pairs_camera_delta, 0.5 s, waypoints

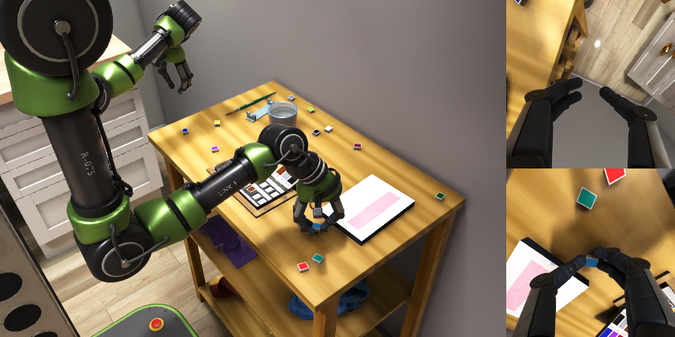R 139 124 997, 6 76 64, -100 2 7, 12, tips 0 -15 145, 12 13 145, -12 16 147. L -233 -253 1409, 6 76 65, -84 -31 44, 25, tips 0 22 145, 12 -20 146, -12 -20 146. Base. Camera 771, -6 -76 -65

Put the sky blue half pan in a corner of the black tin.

R: position x=-126 y=-102 z=+91 rotation rx=-1.9 ry=-24.7 rz=-21.0 grip=-12 thumb thumb_x=+0 thumb_y=+3 thumb_z=-1 index index_x=+0 index_y=+0 index_z=+0 middle middle_x=+0 middle_y=-5 middle_z=-1 | L: position x=+0 y=+0 z=+0 thumb thumb_x=+0 thumb_y=+0 thumb_z=+0 index index_x=+0 index_y=+0 index_z=+0 middle middle_x=+0 middle_y=+0 middle_z=+0 | base forward=+0 left=+0 turn_left=+0.0
